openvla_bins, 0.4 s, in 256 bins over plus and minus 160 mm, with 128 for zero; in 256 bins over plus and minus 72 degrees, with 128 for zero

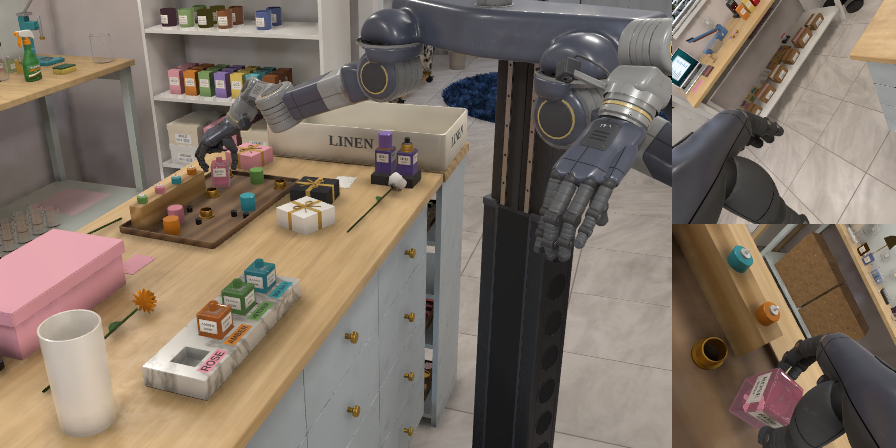R -318 -159 2054, 1 82 58, -100 3 -4, 59, tips 15 10 125, 24 84 125, 6 84 126, -10 40 66, -21 39 59. L 289 8 914, 3 91 41, 77 -29 58, 96, tips 15 12 123, 21 -106 124, 4 -106 125, -13 -107 122, -28 -104 102. Base. Camera 737, -3 -91 -40

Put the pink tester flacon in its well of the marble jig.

129 128 127 128 128 128 157 128 128 128 128 128 128 128 128 128 128 128 128 128 128 128 128 128 128 128 128 128 255 128 128 128 128 128 128 128 128 128 128 128 128 128 128 128 128 128 128
